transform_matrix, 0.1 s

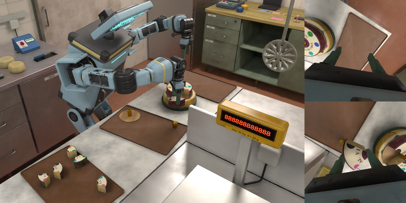R 526 -57 152, 0 0 -100, -59 80 0, 64. L 427 384 212, 0 0 -100, 1 100 0, 81. Base. Camera 961 -1341 1003, -34 77 -54, 91 41 -1
right matrix: -0.804 -0.594 -0.001 0.526 -0.594 0.804 -0.003 -0.057 0.002 -0.002 -1.000 0.152; gripper: 0.064
left matrix: -1.000 0.013 -0.001 0.427 0.013 1.000 -0.004 0.384 0.001 -0.004 -1.000 0.212; gripper: 0.081
base: 0.000 0.000 0.000

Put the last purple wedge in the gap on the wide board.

right matrix: -0.820 -0.573 -0.001 0.521 -0.573 0.820 -0.003 0.004 0.002 -0.002 -1.000 0.152; gripper: 0.060
left matrix: -1.000 0.013 -0.001 0.427 0.013 1.000 -0.005 0.384 0.001 -0.005 -1.000 0.212
